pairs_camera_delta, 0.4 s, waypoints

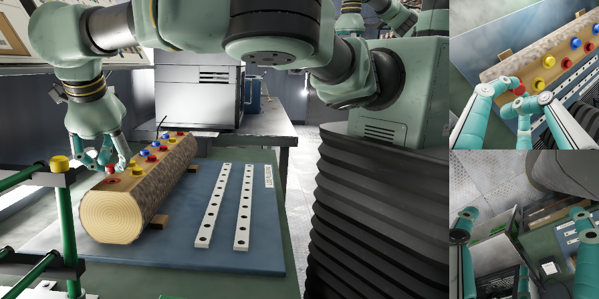R 391 -280 1042, -2 97 26, -88 11 -46, 142, tips 0 -82 147, 71 41 147, -71 41 147. L -209 21 592, -1 73 68, 3 -68 73, 25, tips 0 -26 111, 15 -8 147, -16 -9 148. Base. Camera 331, 2 -97 -26

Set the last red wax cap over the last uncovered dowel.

R: position x=+0 y=+0 z=+0 | L: position x=+1 y=+9 z=+4 rotation rx=+0.0 ry=+0.0 rz=+0.1 grip=-15 thumb thumb_x=+0 thumb_y=+0 thumb_z=+0 index index_x=-11 index_y=+0 index_z=-4 middle middle_x=+10 middle_y=+1 middle_z=-4 | base forward=+0 left=+0 turn_left=+0.0
